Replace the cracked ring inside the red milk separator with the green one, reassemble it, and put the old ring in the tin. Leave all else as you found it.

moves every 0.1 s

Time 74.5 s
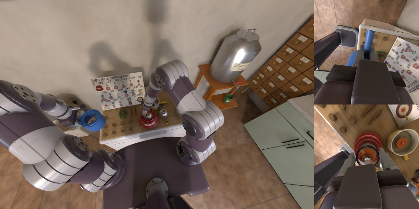C558 R479676350479598505526500597072e510561317 L382654314500600500478500598018e419547280

R497501500496500482500
R498502500496500482500
R498503500497500483500
R498505501498501486500
R498505501498501490500
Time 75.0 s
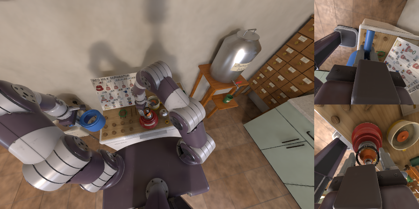C558 R477678351507600498526500597072e498566320 L382654314500600500478500598018e419547280

R500503500499500495500
hold
hold
hold
hold
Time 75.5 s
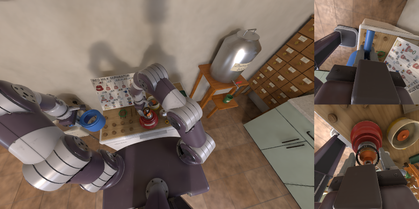C558 R476679351513599497526500596072e496568320 L383654314500600500478500598018e419547280

R501500500500500500512
hold
R501499499
hold
R501492499
